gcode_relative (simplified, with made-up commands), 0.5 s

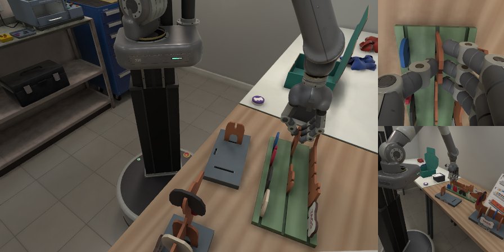R 370 474 966, 6 9 -99, 50 86 11, 2, tips 0 -15 176, 30 10 179, 0 10 178, -30 11 179. Base. Camera 866 41 1465, -74 10 -66, 13 99 1

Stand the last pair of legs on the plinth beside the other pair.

G91 G1 X6.0 Y-25.9 Z73.8 A0.0 B0.1 C-8.7 S0.0
M100 (thumb) 0.0 3.5 -2.0
M100 (index) 0.0 -2.8 -0.9
M100 (middle) 0.0 -2.9 -1.7
M100 (ring) 0.0 -2.2 -1.4
